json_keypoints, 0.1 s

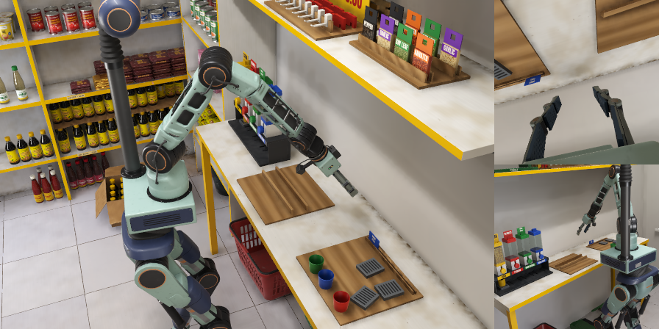R 610 -105 176, 58 7 -81, -11 99 0, 76. Base. Camera -9 -1430 1226, 17 81 -56, 97 -23 -3
{"arm": {"points": [540.3, -113.1, 272.9, 615.8, -152.4, 175.6, 604.8, -56.9, 176.0]}, "base": [0.0, 0.0, 0.000]}

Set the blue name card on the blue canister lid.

{"arm": {"points": [556.5, -159.7, 250.6, 632.3, -199.3, 153.7, 621.5, -103.8, 153.9]}}
